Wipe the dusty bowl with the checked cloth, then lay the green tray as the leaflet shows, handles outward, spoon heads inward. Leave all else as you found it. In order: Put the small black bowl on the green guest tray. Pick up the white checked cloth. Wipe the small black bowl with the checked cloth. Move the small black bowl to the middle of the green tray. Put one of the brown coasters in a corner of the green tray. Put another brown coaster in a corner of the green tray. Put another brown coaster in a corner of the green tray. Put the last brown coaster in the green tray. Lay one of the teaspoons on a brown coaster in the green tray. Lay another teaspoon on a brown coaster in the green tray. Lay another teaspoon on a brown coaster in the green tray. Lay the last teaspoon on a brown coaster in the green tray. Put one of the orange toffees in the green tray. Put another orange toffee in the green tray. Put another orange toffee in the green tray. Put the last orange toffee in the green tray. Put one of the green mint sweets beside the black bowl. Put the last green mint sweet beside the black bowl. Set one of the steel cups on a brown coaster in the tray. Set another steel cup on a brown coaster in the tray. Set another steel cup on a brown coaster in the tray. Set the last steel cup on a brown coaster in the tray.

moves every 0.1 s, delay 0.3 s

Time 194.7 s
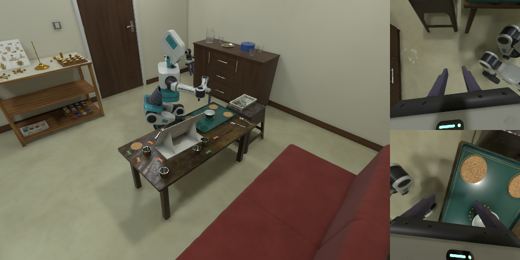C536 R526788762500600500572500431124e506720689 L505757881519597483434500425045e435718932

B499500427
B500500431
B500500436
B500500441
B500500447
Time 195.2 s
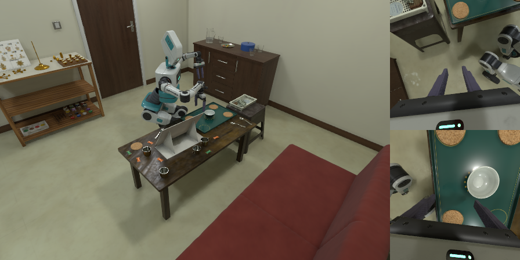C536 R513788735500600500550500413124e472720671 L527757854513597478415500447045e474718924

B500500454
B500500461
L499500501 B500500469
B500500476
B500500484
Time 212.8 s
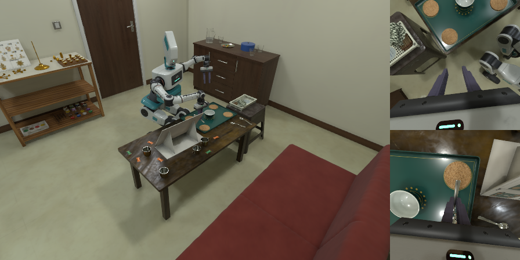C536 R526794699499600501424499435010e457726673 L538756828508597475405500470045e504718908

R521522500
R509519498
R503511497500500499500
R501504498500500500517
hold
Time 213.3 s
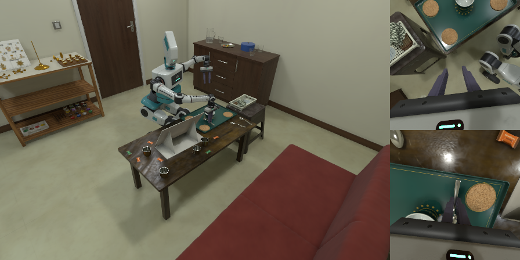C536 R542805701500600500428500431010e469731686 L538757828508597475405500470045e504719908

hold
hold
hold
hold
hold
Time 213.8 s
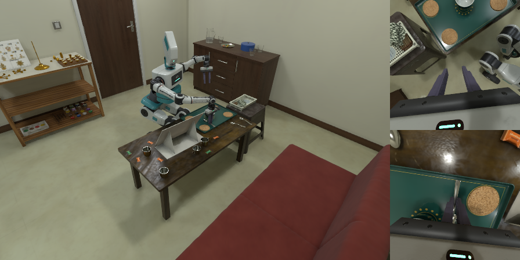C536 R543807700500600500428500431027e469732686 L538757828508597475405500470045e504719908

hold
R494489499
R486479498500498500508
R473479496500487500500
R459485495501476500500
R449490493501471500500
R443493492500470501500e455493467
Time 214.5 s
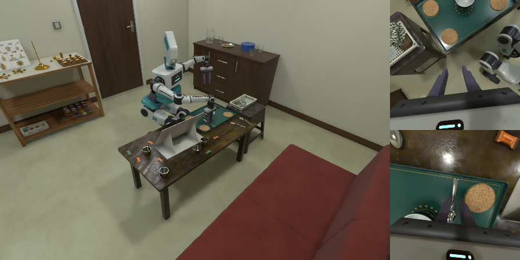C536 R536800699500600499434500425027e464729679 L538757828508597475405500470045e504719908

R440495492500469502500
R440495493500469501500
R440496492500470501500
R440495492501470502500
R442496493501471502500
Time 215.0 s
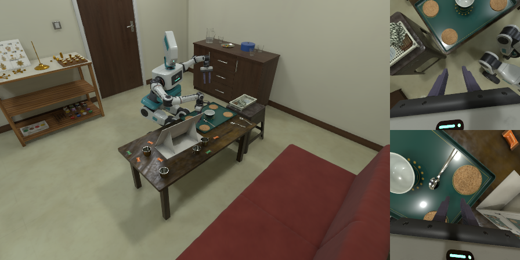C536 R506795696502600499485500401035e437726662 L538757828508597475405500470045e504719909

R446496493500473502500
R455496494500477501500
R465497495500482501500
R476499497500487502500
R485500499500492502500
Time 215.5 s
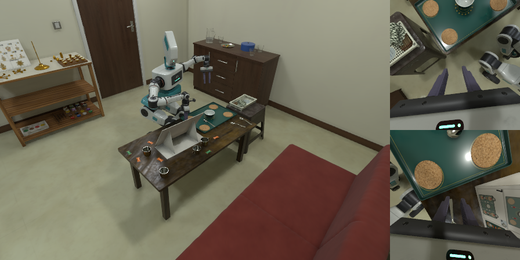C536 R476793692501600500535499406035e409724657 L538757828508597475405500470045e504719909

R493500499
hold
R500500500500500500500
hold
R499502499
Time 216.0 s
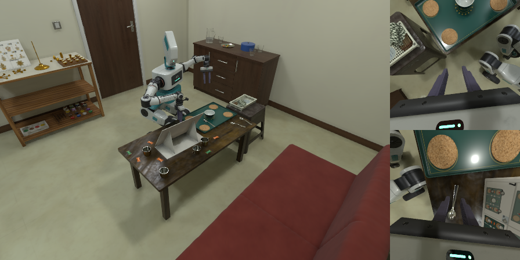C536 R468792692500600500547500412035e402724657 L538757828508597475405500470045e504719909

R494513496500501500500
R489524493
R488526493500501500500
R491524495
R495521497500501500500
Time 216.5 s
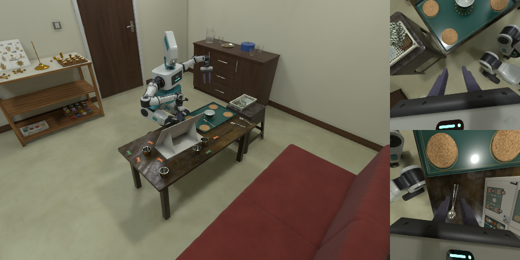C536 R466798690500600500547500412035e398725658 L538757828508597475405500470045e504719909

R498516498
R499509499
hold
hold
R500499500500500500466
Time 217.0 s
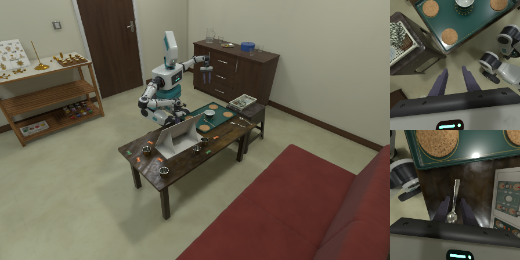C536 R463808688500600500546500411035e396727658 L538757828508597475405500470045e504719909

hold
R500500500
hold
hold
hold
hold
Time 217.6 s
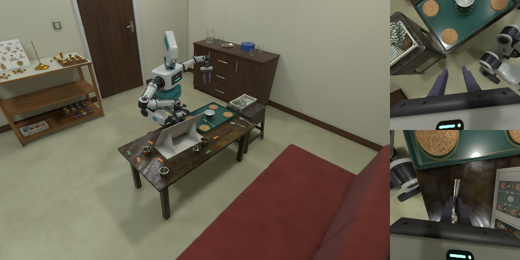C536 R463808688500600500546500411010e396727658 L538757828508597475405500470045e504719909

hold
R501484501
R502468502500498500500e500489499
R507467508500492500500
R514475515500483500500
R523487524500473500500
R530498531500465500500
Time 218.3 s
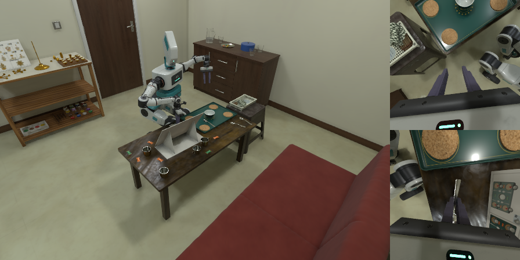C536 R465796691500600500554500416009e397724658 L538757828508597475405500470045e504719909

R533503534500461500500
R533504534500461500500e553503506
R533505534500461499500e552501511
R534505535501461499500
R534505535501462500500
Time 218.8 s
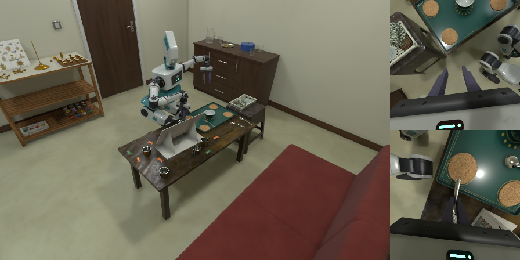C536 R480795706499600500593501462009e423725658 L538757828508597475405500470045e504719909

R533504535500462499500
R533504534500461499500
R532506533501462499500
R527510529501467499500
R521514522500474499500e522503518
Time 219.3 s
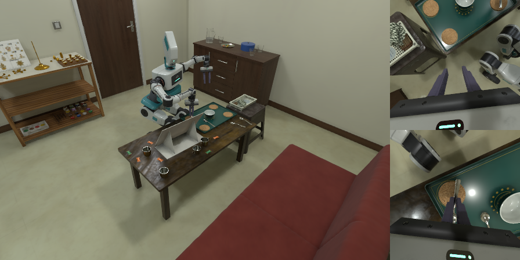C536 R499798725499600499593501536009e451727669 L538756828508597475405500470045e504719908

R512517512500485499500
R506518505
R501512501
R500504500500500500517
hold
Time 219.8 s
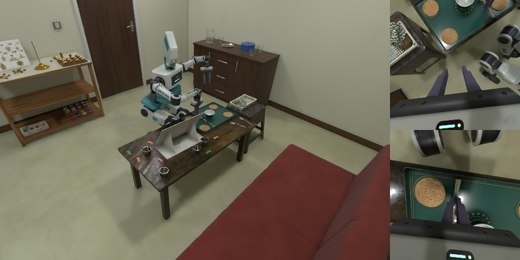C536 R509806735500600500572500569009e462730678 L538757828508597475405500470045e504719908

hold
hold
hold
hold
hold
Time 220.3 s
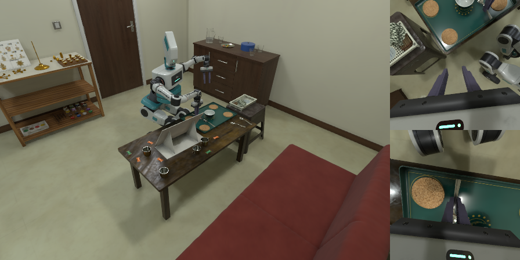C536 R509807735500600500572500569026e462731678 L538757828508597475405500470045e504719908

hold
R498487497
R495473492500501500508
R491466484500505500500
R487465477500509500500
R483466471500510500500
R482469470500510500500
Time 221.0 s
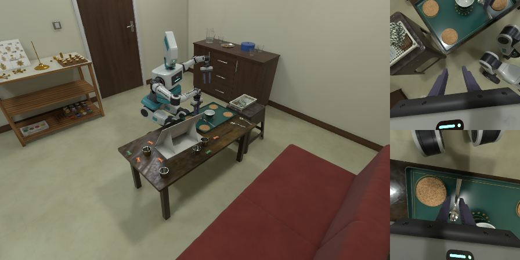C536 R507797731500600500575500567026e458726674 L538757828508597475405500470045e504719908

R485475474500508501500
R488480479500506501500e480487489
R492487486500505501500
R495492492
R498497496
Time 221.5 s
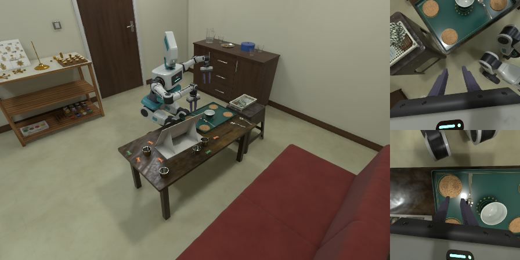C536 R498781717501600500585499553034e444719665 L538757828508597475405500470045e504719908

R500499499
hold
hold
hold
B500500504
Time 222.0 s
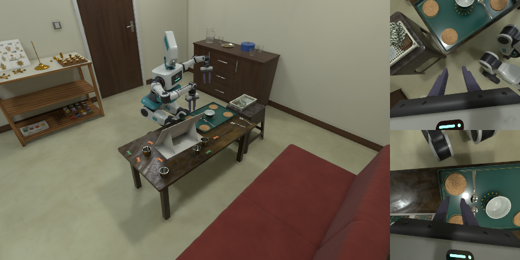C536 R497779715500600500586500551034e442717664 L538757828508597475405500470045e504719909

B500500512
B500500520
B500500528
L500500501 B500500536
B500500544
R501500501 B500500550
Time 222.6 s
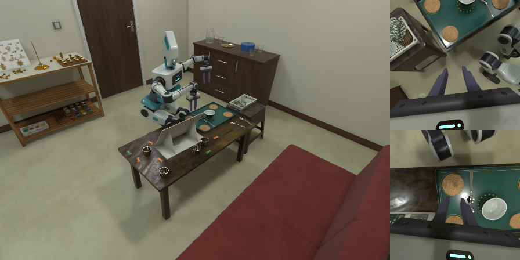C536 R502779719500600500583500556034e449717665 L536757834509597476407500464045e497719913

B501500556
B501500562
B500500567
L499500500 B500500572
B500500575
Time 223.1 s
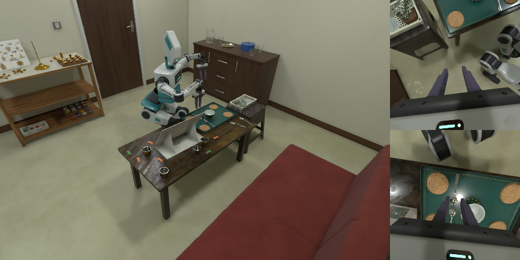C536 R516779736500600500570500572034e475717673 L526757856514597478416500446045e472719925

B500500578
L500500501 B500500579
B501500580
B501500581
B500500581
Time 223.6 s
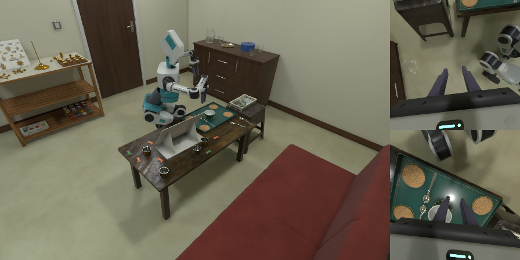C536 R529779768500600500543500590034e508717692 L501757885520596483437500422045e432719932

B500500579
B500500576
B501500573
B501500569
B500500564
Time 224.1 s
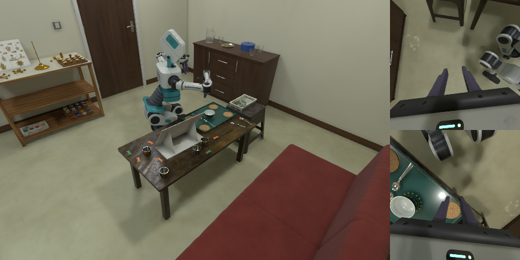C536 R533779797500600500517500599034e536717722 L473757902524596490461500408045e390719928

B500500559
B500500553
L501500499 B500500546
B500500539
R500500499 B500500532
